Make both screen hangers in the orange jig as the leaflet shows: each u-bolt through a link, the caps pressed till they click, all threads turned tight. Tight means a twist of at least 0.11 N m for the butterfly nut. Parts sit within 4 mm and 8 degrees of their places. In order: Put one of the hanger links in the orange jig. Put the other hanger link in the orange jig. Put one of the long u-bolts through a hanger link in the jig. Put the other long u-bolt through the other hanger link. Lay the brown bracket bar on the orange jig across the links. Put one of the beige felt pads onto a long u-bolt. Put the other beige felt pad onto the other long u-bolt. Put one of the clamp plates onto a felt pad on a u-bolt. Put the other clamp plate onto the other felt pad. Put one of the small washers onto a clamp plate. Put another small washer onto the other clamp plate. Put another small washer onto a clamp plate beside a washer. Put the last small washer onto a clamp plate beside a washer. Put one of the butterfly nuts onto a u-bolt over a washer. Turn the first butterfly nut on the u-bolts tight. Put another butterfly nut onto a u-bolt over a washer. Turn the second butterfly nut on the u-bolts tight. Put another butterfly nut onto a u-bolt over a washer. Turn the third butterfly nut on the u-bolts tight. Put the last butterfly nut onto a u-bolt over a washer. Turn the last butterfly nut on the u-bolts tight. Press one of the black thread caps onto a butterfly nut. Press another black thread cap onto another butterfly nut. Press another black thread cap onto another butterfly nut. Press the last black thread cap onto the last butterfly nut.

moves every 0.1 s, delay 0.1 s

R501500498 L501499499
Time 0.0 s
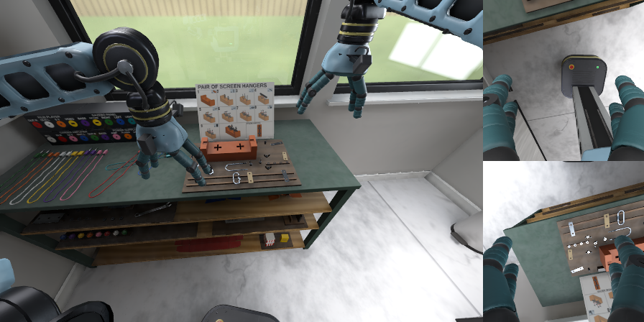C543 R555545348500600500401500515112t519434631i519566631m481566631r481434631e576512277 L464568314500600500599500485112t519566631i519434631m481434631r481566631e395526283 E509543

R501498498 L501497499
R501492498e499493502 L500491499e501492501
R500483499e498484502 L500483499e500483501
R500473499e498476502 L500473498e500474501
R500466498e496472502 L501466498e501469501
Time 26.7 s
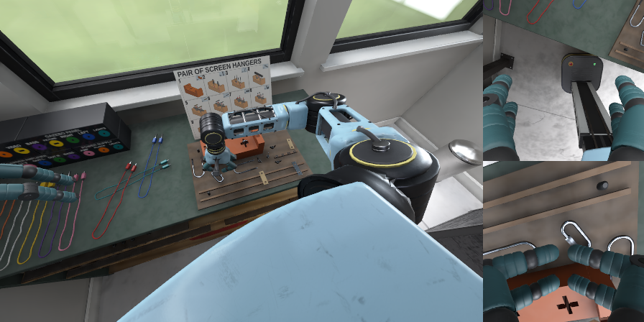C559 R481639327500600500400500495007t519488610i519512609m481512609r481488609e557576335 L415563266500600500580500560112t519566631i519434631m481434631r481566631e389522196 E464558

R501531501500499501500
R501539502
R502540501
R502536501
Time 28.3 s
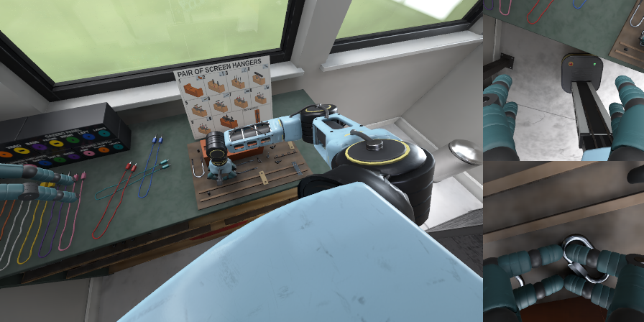C559 R481657328500600500400500494002t519492610i519510610m481507609r481493609e555583332 L415563266500600500580500560112t519566631i519434631m481434631r481566631e389522196 E464558

Rt500509492i500486488m500489489r500511490
Rt500514487i500480480m500483481r500517481
Rt500511491i500484485m500485485r500515485
Ri500483485
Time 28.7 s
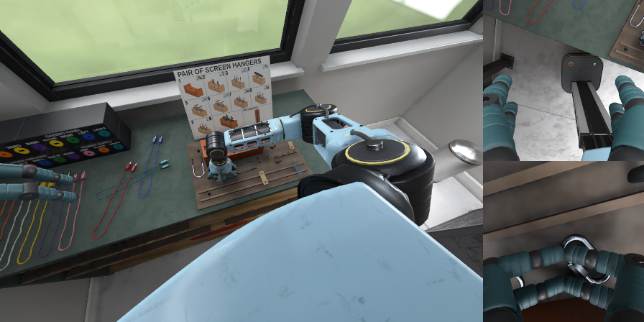C559 R481657328500600500400500494000t519494607i519507608m481505606r481495606e555583332 L415563266500600500580500560112t519566631i519434631m481434631r481566631e389522196 E464558

Rt500509494i500486488m500489491r500511491
Rt500506497i500490493m500492495r500507495
Rm500493495
hold
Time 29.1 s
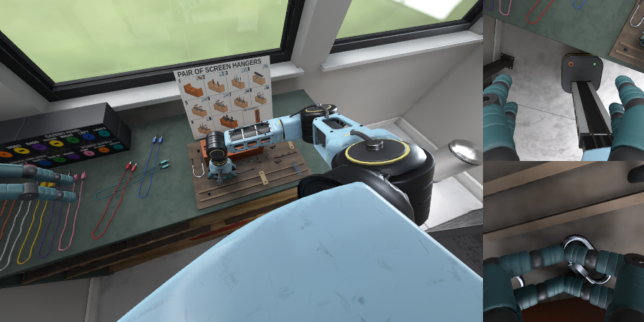C559 R481657328500600500400500494000t519494608i519508609m481505607r481495607e555583332 L415563266500600500580500559112t519566631i519434631m481434631r481566631e389522196 E464558

Ri500490492m500492494
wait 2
R501498499
R501495499e500495503
R501491499
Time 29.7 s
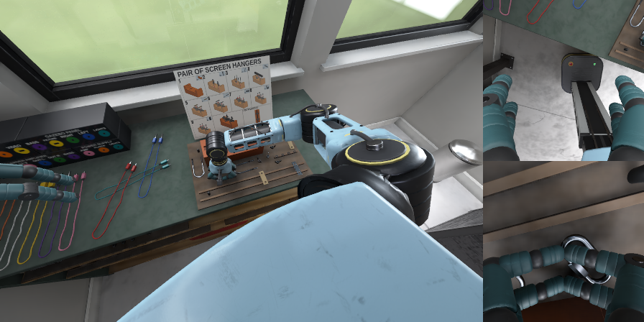C559 R481657328500600500400500494000t519494608i519508609m481505607r481495607e555583332 L415563266500600500580500560112t519566631i519434631m481434631r481566631e389522196 E464558

R501486499
R502482497500501501500
R503480492500505501500
R508484479499515503500i500489490m500491493r500509493
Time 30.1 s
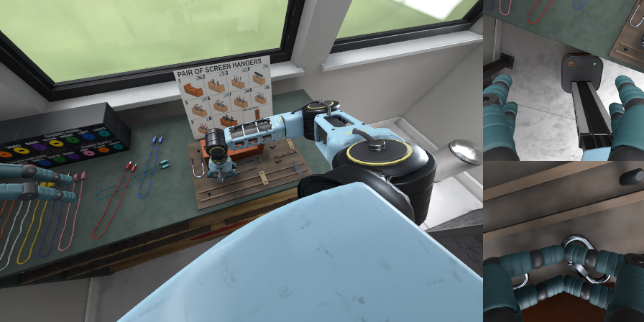C559 R481653327500600500400500494000t519494608i519508609m481505607r481495607e556581333 L415563266500600500580500559112t519566631i519434631m481434631r481566631e389522196 E464558

R513489465497525505500t500507494i500486488m500489491r500511491
R517495454496532506500t500509493i500485486m500487489r500512489
R519499452496533506500t500510492i500483483m500486487r500514487
R515507462496526505500t500511491i500481481m500484485r500516485
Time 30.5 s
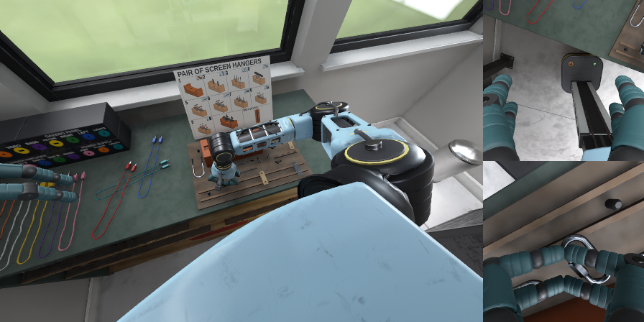C559 R486650315494600498403494524000t519494608i519508609m481505607r481495607e563581331 L415563266500600500580500560112t519566631i519434631m481434631r481566631e389522196 E464558

R509514475497517503500t500512489i500480478m500483482r500517483
R505517487498509502500
R502516494t500512490i500481480m500484484r500516485
Rt500510493i500484485m500487489r500513489
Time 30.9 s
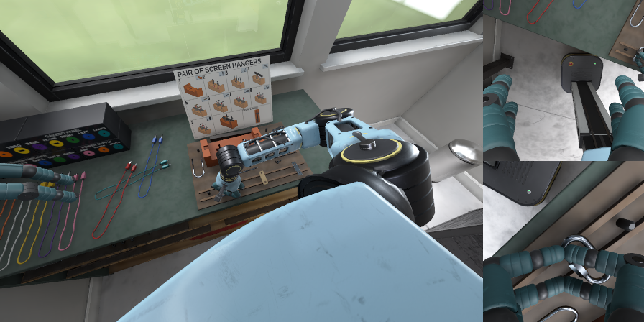C559 R488654310491600497408492538000t519494608i519507609m481505607r481495607e566584329 L415563266500600500580500560112t519566631i519434631m481434631r481566631e389522196 E464558

R501505499t500507496i500487489m500490493r500509493
Rt500506497i500489491m500492495r500508495
Rr500508494
Rm500492493
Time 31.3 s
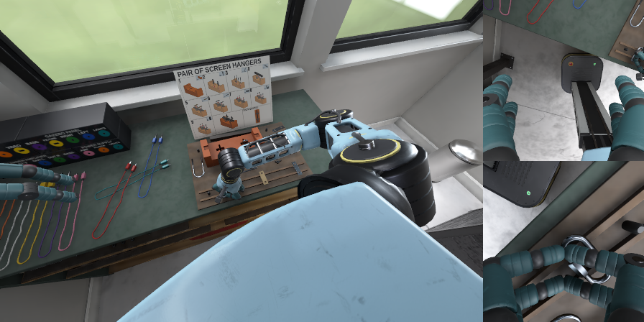C559 R488656309490599497408492539000t519494609i519508609m481505608r481495608e566584328 L415563266500600500580500559112t519566631i519434631m481434631r481566631e389522196 E464558

hold
Rt500504497i500491493m500493495r500506495
Rt500501499i500497498m500498499r500502499
Rt500499500i500501500m500501500r500499500
Rt500497500i500503500m500503500r500497500
Rt500495500i500505500m500505500r500496500
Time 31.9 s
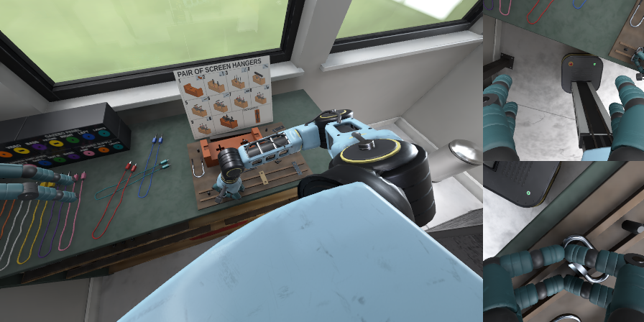C559 R488655309490599497408492539000t519494609i519508610m481507609r481493608e566584328 L415563266500600500580500560112t519566631i519434631m481434631r481566631e389522196 E464558

hold
Rt500497500r500497500
Ri500501499m500502500
Rt500499500r500498500
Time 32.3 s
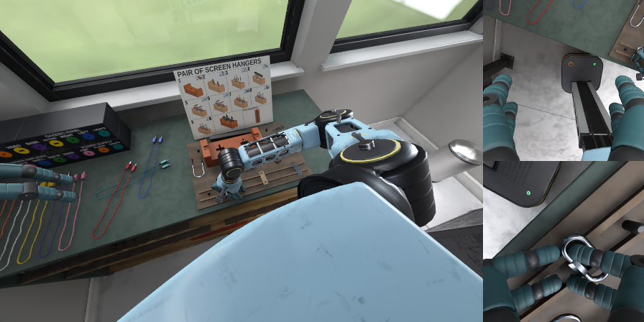C559 R488656309490599497408492539008t519488609i519513609m481512609r481488608e566584328 L415563266500600500580500560112t519566631i519434631m481434631r481566631e389522196 E464558

hold
Ri500499500r500499501
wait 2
R500492499
R500485500500502500500
R499479504499511498500
R497477509497523496500
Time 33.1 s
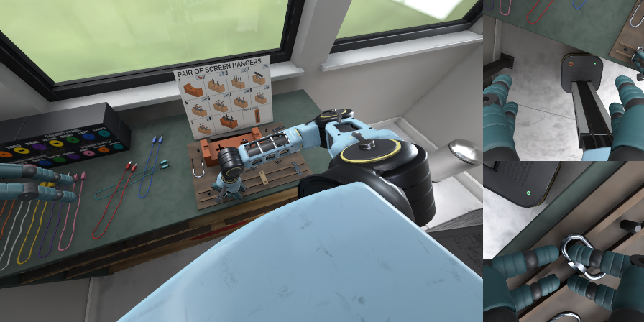C559 R488653309490599497409492540008t519488609i519512609m481512609r481488609e566584329 L415563266500600500580500560112t519566631i519434631m481434631r481566631e389522196 E464558

R495479514495537493500e489498505
R494483518494546491500e486500504
R494486519495550490500e484502503
R494488518496548490500e485503502
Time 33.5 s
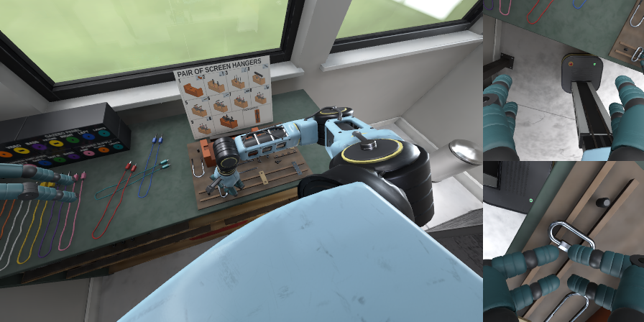C559 R486647314496600495429501571008t519488609i519512609m481512609r481488609e563583330 L415563266500600500580500560112t519566631i519434631m481434631r481566631e389521196 E464558

R495491515498540492500
R496493511499530494500
R498496507499518496500
hold
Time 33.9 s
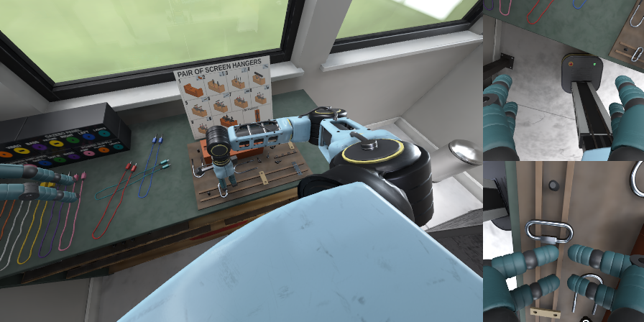C559 R485644318502600492465508593008t519488609i519512609m481512609r481488609e560584330 L415563266500600500580500560112t519566631i519434631m481434631r481566631e389522196 E464558

hold
hold
hold
R501509499
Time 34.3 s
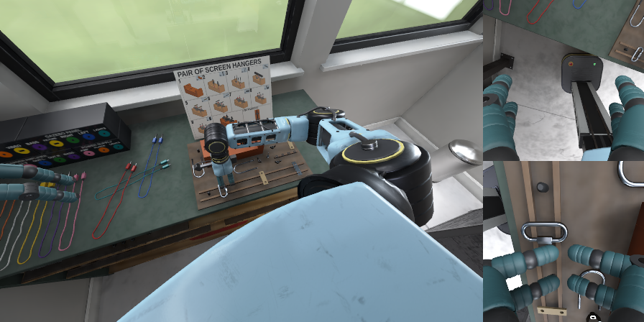C559 R485644319503600491470509595008t519488609i519512609m481512609r481488609e559584330 L415563266500600500580500560112t519566631i519434631m481434631r481566631e389522196 E464558

R501518498
R501526498501499500500
R501529498
R500525499
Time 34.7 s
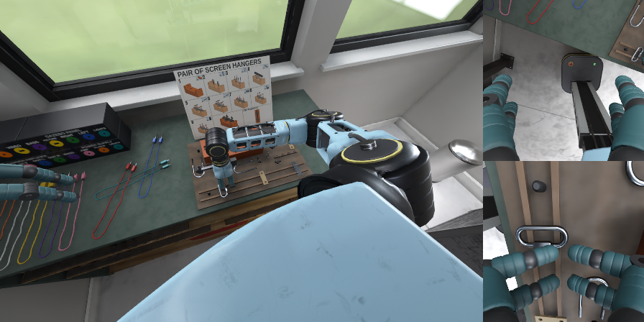C559 R484651319503600492469509595008t519488609i519512609m481512609r481488609e559587329 L415563266500600500580500560112t519566631i519434631m481434631r481566631e389522196 E464558

R501519499
hold
R501505499
hold
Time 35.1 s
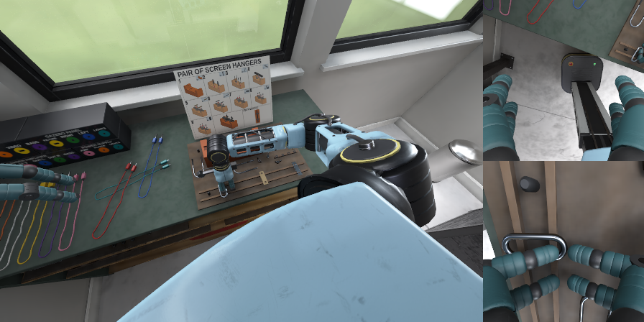C559 R485655319503600492469508595008t519488609i519512609m481512609r481488609e558588328 L415563266500600500580500559112t519566631i519434631m481434631r481566631e389522196 E464558

hold
hold
Rt500505500i500495500m500495500r500505500
hold
Ri500495500r500505500
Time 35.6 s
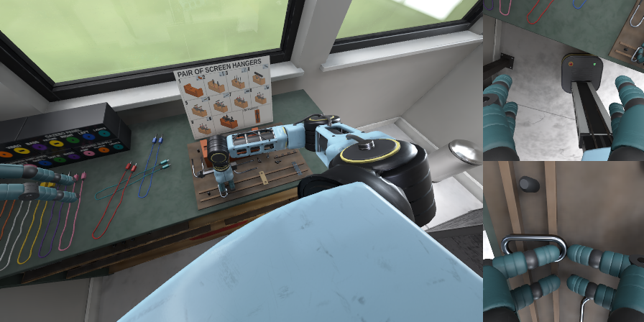C559 R485656319503600492469508595002t519491609i519509609m481509609r481491609e558588328 L415563266500600500580500560112t519566631i519434631m481434631r481566631e389522196 E464558

Rt500499500i500500499m500495500r500505500
Rt500502498i500496497m500497498r500503497
Rr500503497
Rt500504498i500495497m500497497
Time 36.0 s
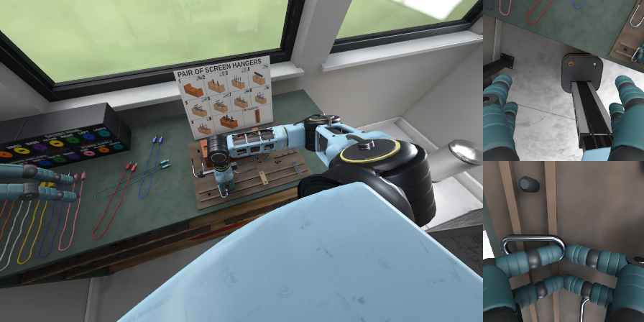C559 R485656319503600492469508595000t519492608i519508608m481506609r481493609e558588328 L415563266500600500580500560112t519566631i519434631m481434631r481566631e389522196 E464558

Ri500496499
Ri500497499r500503498
hold
Ri500496498m500497498r500504497
Rt500504498m500496498r500505497
Rt500504497i500495497m500495497r500505496
hold
Rt500505496i500494496m500494495r500506495
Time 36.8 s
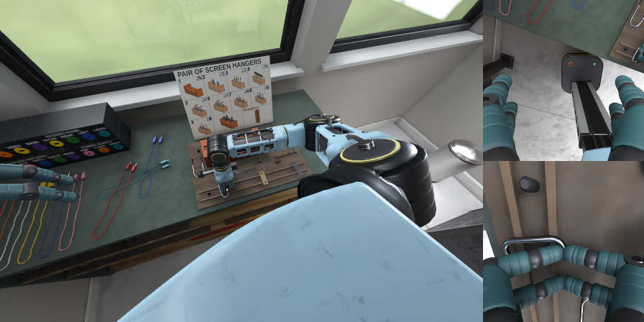C559 R485656319503600492469508595000t519493609i519507608m481505607r481494608e558588328 L415563266500600500580500560112t519566631i519434631m481434631r481566631e389522196 E464558

hold
Rt500506496i500493496m500493495r500507495
hold
Rt500507495i500492495m500492495r500508494
R501499500
R501497500t500508494i500490494m500491494r500509493
R501493500
R500488500t500508493i500489493m500491492r500510492
R500483500
R500478500501500501500t500509491i500489491m500490491r500511490
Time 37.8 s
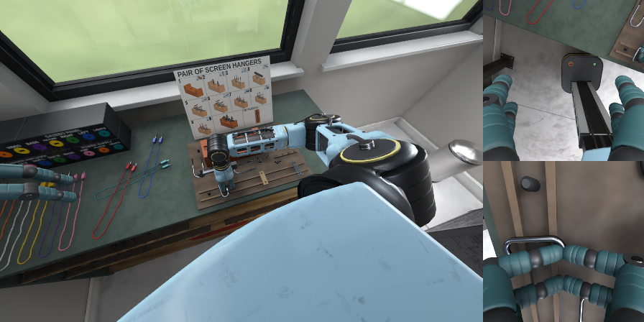C559 R485653319503600492469508595000t519493609i519507608m481505607r481494608e559587329 L415563266500600500580500560112t519566631i519434631m481434631r481566631e389522196 E464558

R500471504505500502500
R500462511511500504500t500510491i500488491m500489491r500512490
R500453518518500506500
R499445524524500507500t500511490i500487490m500488490r500513489e507478511
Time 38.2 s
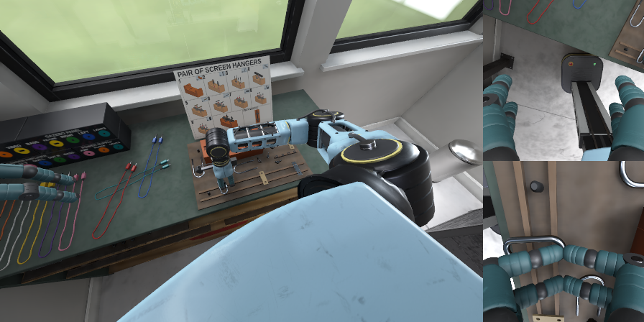C559 R484644321500600499469501595000t519493609i519506608m481505607r481495607e561584330 L415563266500600500580500560112t519566631i519434631m481434631r481566631e389522196 E464558

R499442531532500509500
R498445539539501512500i500486489m500487489r500514488
R497457547547501515500t500512489i500485488m500487488r500514487
R496472555554501517500
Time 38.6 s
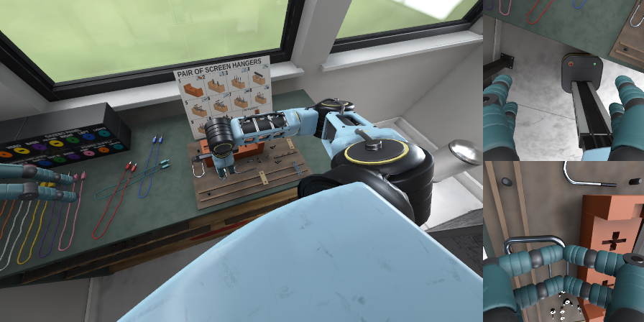C559 R484629330492596526470472591000t519493609i519506608m481505607r481495607e563578333 L415563266500600500580500560112t519566631i519434631m481434631r481566631e389522196 E464558

R496485558558501518500t500512488i500485487m500486487r500515486
R496494558558500518500e508510492
R496499550552499517500t500513487i500484486m500485486r500516485e503512493
R497500538542498513500
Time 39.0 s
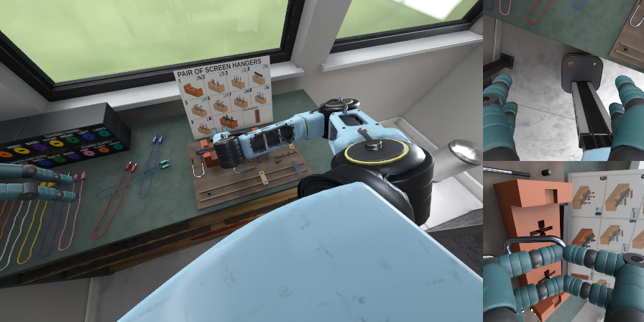C559 R482622352477557579484418555000t519493609i519506608m481505607r481495607e566579331 L415563266500600500580500560112t519566631i519434631m481434631r481566631e389522196 E464558

R498501524530498509500t500513486i500483485m500484484r500516484
R499501513
Rt500514485i500482484r500517483
R501501501m500483483
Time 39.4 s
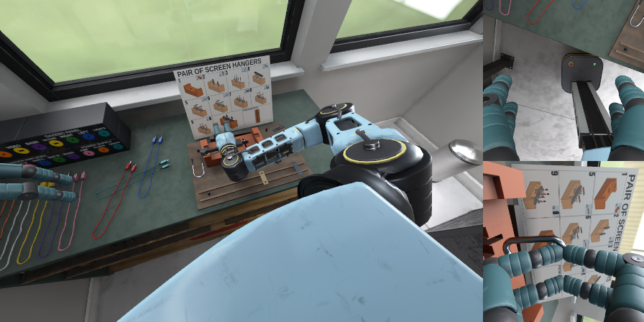C559 R480621360471527592492404526000t519493609i519506608m481505607r481495607e566582330 L415563266500600500580500560112t519566631i519434631m481434631r481566631e389521196 E464558

Rr500518482
hold
hold
R501504500499501505500
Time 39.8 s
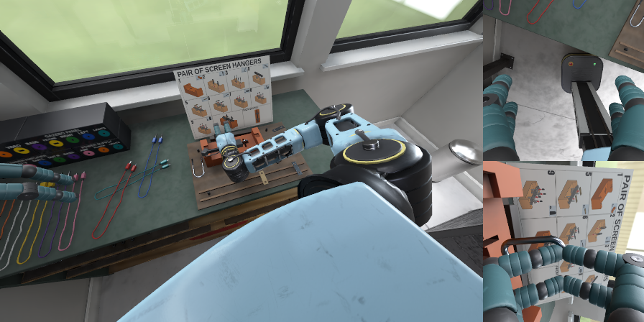C559 R481621360471526592492403525000t519493609i519506608m481504607r481495607e566582330 L415563266500600500580500560112t519566631i519434631m481434631r481566631e389522196 E464558

R501508500498503508500
R501514499498503508500
R501517498
R501516497499500503500
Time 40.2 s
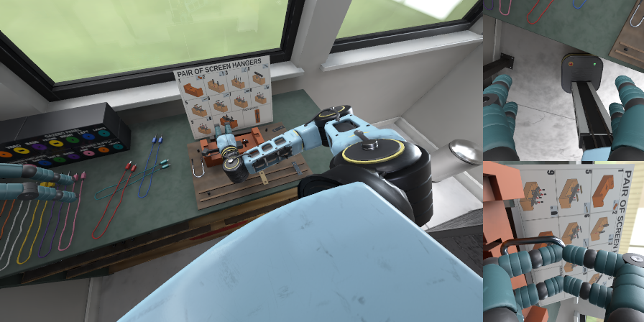C559 R481624361471526592499404527000t519493609i519506608m481504607r481495607e565584329 L415563266500600500580500560112t519566631i519434631m481434631r481566631e389522196 E464558

R501513497
R501510498
R501509498499500500500
R502508496498500499500
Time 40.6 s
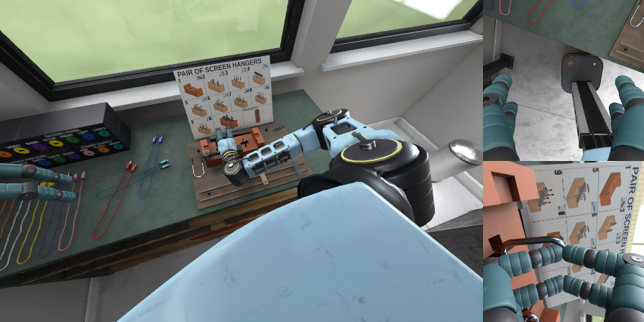C559 R481628360471526592501404527000t519493609i519506608m481504607r481495607e565585328 L415563266500600500580500559112t519566631i519434631m481434631r481566631e389522196 E464558

R502507495496500499500
R502505493494500498500
R503504492494500498500t500515484i500482486
hold
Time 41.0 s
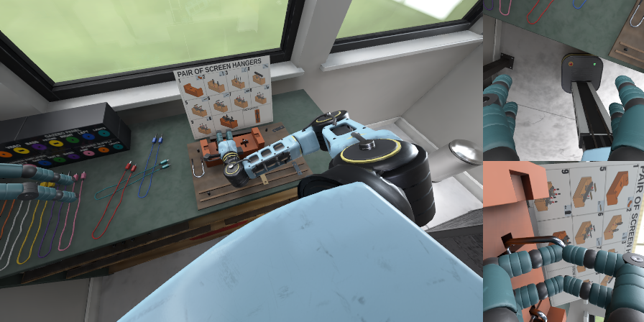C559 R481631359471530591499405531000t519493609i519506608m481504607r481495607e566586328 L415563266500600500580500560112t519566631i519434631m481434631r481566631e389521196 E464558

R502501495497500499500
hold
hold
hold
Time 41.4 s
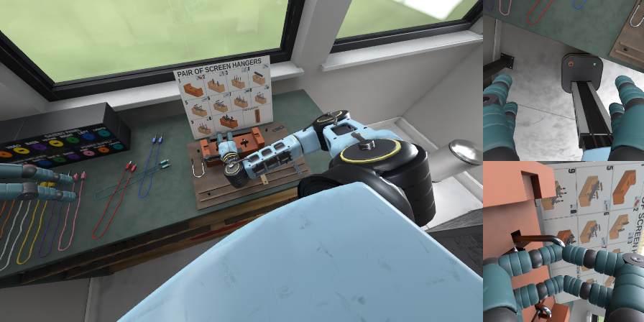C559 R482631357472533590498406534000t519493609i519506608m481504607r481495607e566585328 L415563266500600500580500560112t519566631i519434631m481434631r481566631e389522196 E464558

hold
Rt500509492i500491494m500490492r500510492
Rt500501500i500501500m500499500r500499500
Rt500498500i500502500m500502500r500498500
Rt500495500i500504500m500504500r500496500
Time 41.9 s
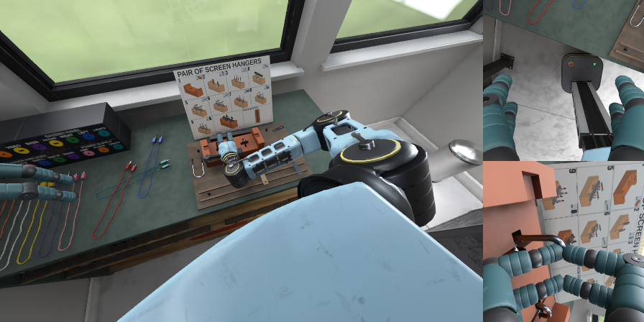C559 R482631357472533590498406534000t519492610i519507608m481506608r481493608e566585328 L415563266500600500580500560112t519566631i519434631m481434631r481566631e389522196 E464558

Rt500493499i500507500m500507499r500494499
Ri500506501m500506501r500493500
Rt500497500m500505501r500493501
Rr500493502
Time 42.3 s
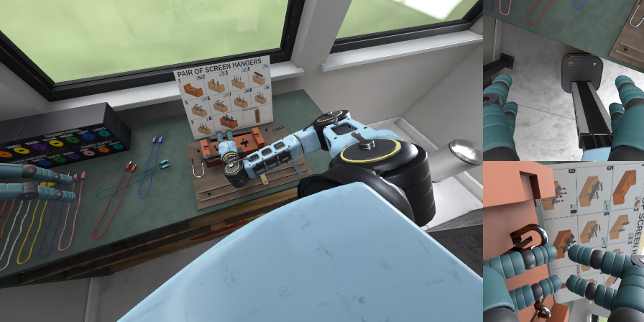C559 R482631358472534590498406534011t519486609i519513608m481512608r481489608e566585328 L415563266500600500580500560112t519566631i519434631m481434631r481566631e389522196 E464558

Rm500502501r500493502
hold
Rt500501500
Rr500497501
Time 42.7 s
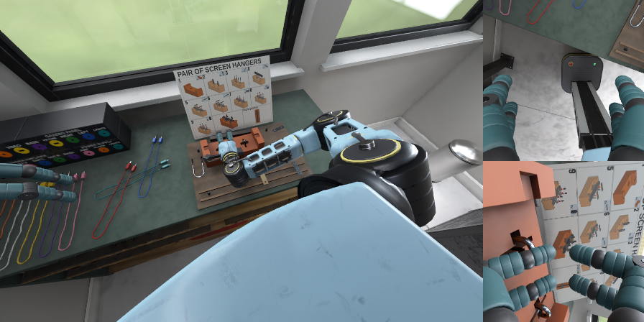C559 R482631357472534590498406535012t519485609i519513609m481514609r481484609e566585328 L415563266500600500580500560112t519566631i519434631m481434631r481566631e389522196 E464558

hold
Rr500499501
Rr500500501
hold
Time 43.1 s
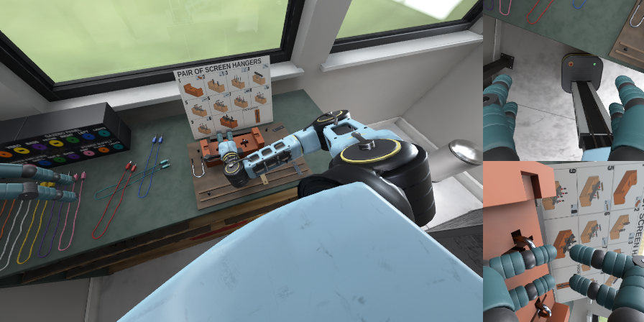C559 R482631357472534590498406535011t519486609i519513609m481514609r481483610e566585328 L415563266500600500580500559112t519566631i519434631m481434631r481566631e389522196 E464558

Rr500501500
R502497496r500502500
R504492489
R506486482e503497501
R508482477r500501499e503496501
R507483478
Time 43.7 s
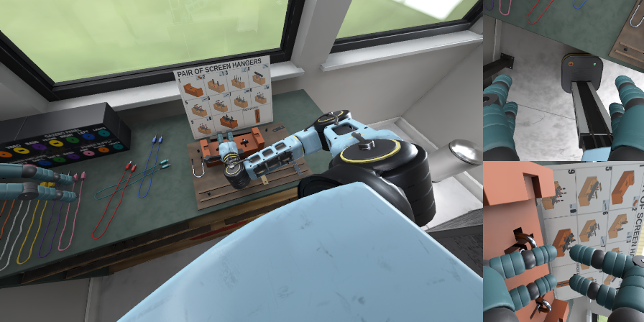C559 R482629355472534590498406535011t519486609i519513609m481514609r481485610e567585328 L415563266500600500580500560112t519566631i519434631m481434631r481566631e389522196 E464558

hold
hold
hold
hold
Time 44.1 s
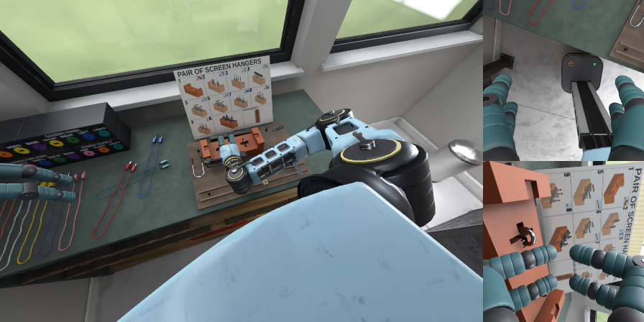C559 R484625350472534590498406534011t519486609i519513609m481514609r481486609e567584328 L415563266500600500580500560112t519566631i519434631m481434631r481566631e389522196 E464558

R501499499
hold
R498499497497502500500
R494499493492505501500
R486498487482510501500
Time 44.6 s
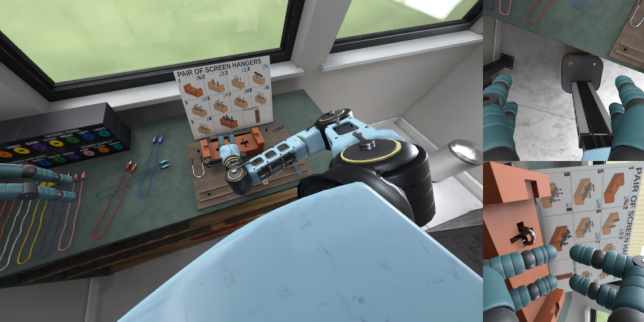C559 R484625349472535590499407536011t519486609i519513609m481514609r481486609e567584328 L415563266500600500580500559112t519566631i519434631m481434631r481566631e389522196 E464558

R477497480471515501500
R469496473461520501500
R463496467453524501500
R460496463448526501500e435519491
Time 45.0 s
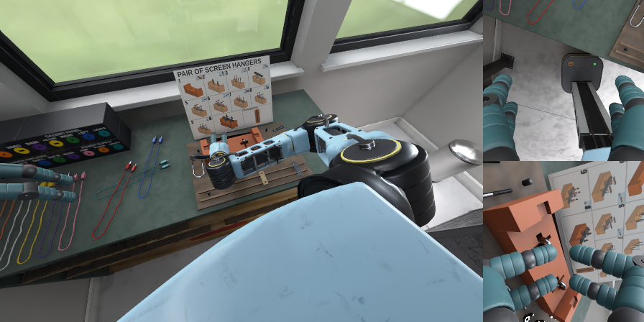C559 R476625342489565575510425566011t519486609i519514609m481514609r481486609e554590328 L415563266500600500580500560112t519566631i519434631m481434631r481566631e389522196 E464558

R459497461445527501500e435513490
R460504461444527501500e443501494
R462516463446526502500e455492499
R468530469454523502500e470488503
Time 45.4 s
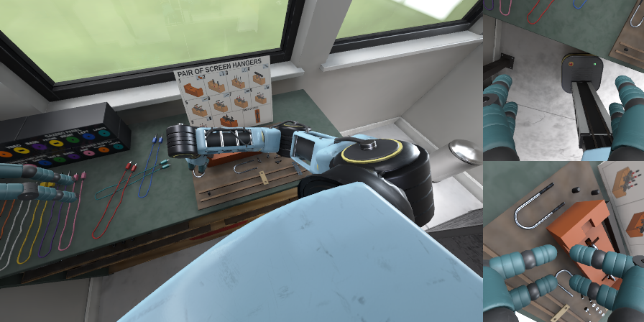C559 R464628330504596528534472590011t519486609i519514609m481514609r481486609e535592325 L415563266500600500580500559112t519566631i519434631m481434631r481566631e389522196 E464558

R478544478467517502500e484495500
R488548487480511501500
R495544494
R500533498
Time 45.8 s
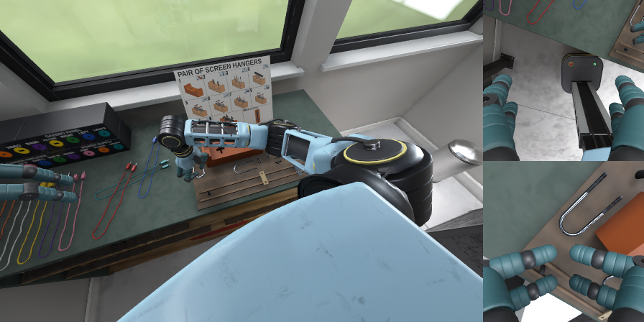C559 R457641324505600498548499588011t519486609i519514609m481514609r481486609e531592324 L415563266500600500580500559112t519566631i519434631m481434631r481566631e389522196 E464558

hold
R502509500
hold
hold
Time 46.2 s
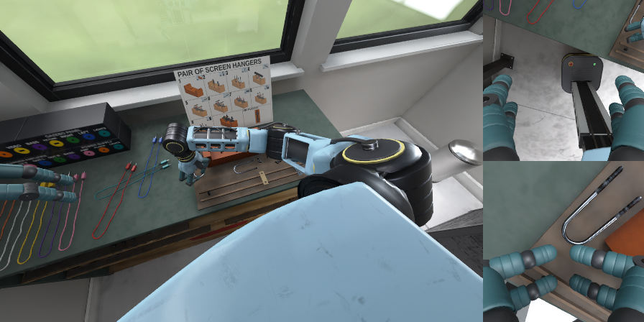C559 R457646324505600497548500587011t519486609i519514609m481514609r481486609e531593324 L415563266500600500580500560112t519566631i519434631m481434631r481566631e389522196 E464558

hold
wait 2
R501509499
R501518499
R502526499
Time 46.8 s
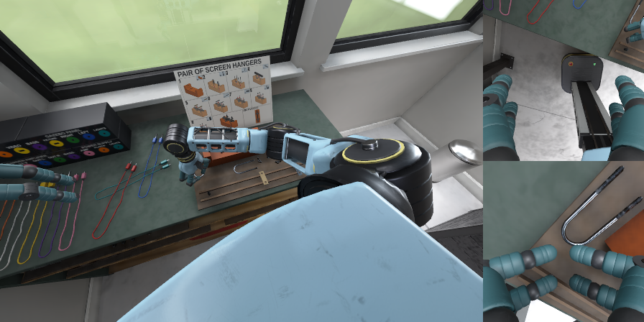C559 R457648324505600498548500588011t519486609i519514609m481514609r481486609e531594323 L415563266500600500580500560112t519566631i519434631m481434631r481566631e389522196 E464558

R502528499
R502524499
R501518499
hold
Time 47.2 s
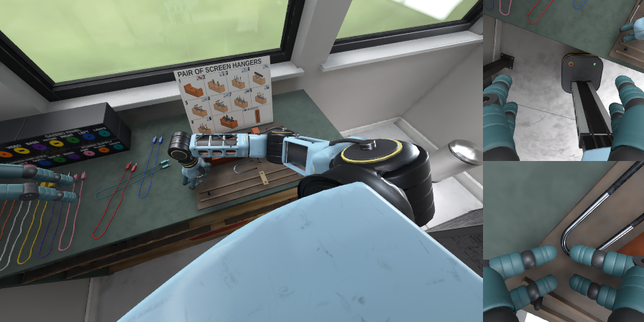C559 R458656323505600497548500587011t519486609i519514609m481514609r481486609e531596321 L415563266500600500580500560112t519566631i519434631m481434631r481566631e389522196 E464558

hold
hold
hold
R501500500t500505500i500496500m500495500r500505500
hold
